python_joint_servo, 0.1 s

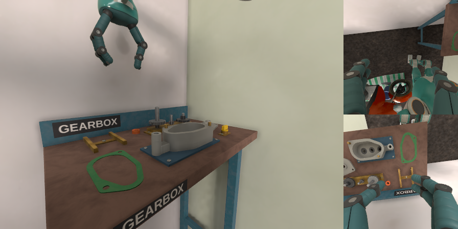R joints 134 63 -81 87 114 -99 -39, 531 -149 225, -3 3 -100, -8 100 4, 56, tips 0 -43 146, 12 30 147, -12 30 147. L joints 37 139 17 99 -38 102 -61, 366 328 345, 0 0 -100, 0 -100 0, 126, tips 0 75 145, 12 -74 147, -12 -74 147. Torso joints 369. Base. Head -34 10. Camera 170 -53 149, 81 -56 -17, -57 -82 0
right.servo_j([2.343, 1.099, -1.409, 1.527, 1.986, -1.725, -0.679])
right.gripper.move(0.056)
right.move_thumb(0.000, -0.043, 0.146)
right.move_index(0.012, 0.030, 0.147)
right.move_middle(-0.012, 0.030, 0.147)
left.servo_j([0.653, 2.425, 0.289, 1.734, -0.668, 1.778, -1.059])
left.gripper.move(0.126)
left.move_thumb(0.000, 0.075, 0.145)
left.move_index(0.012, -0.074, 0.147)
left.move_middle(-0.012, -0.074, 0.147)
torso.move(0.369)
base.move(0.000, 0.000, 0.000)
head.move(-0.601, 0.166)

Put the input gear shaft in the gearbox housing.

right.servo_j([2.281, 1.161, -1.404, 1.471, 1.943, -1.737, -0.819])
right.gripper.move(0.043)
right.move_thumb(0.000, -0.031, 0.146)
right.move_index(0.012, 0.026, 0.147)
right.move_middle(-0.012, 0.026, 0.147)
